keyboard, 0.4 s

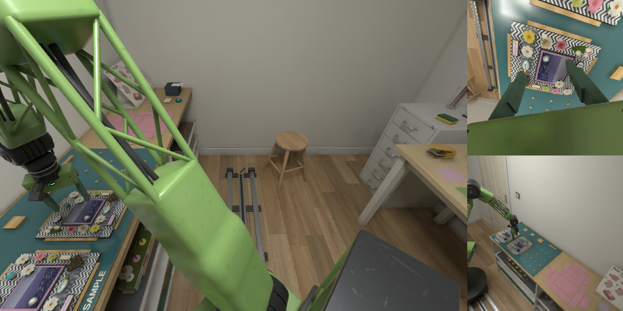R -527 533 412, 0 100 0, -87 0 -49, 74. Base. Camera 671, 0 63 78, 100 0 0

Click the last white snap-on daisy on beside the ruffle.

> a14 r21 s2 z30
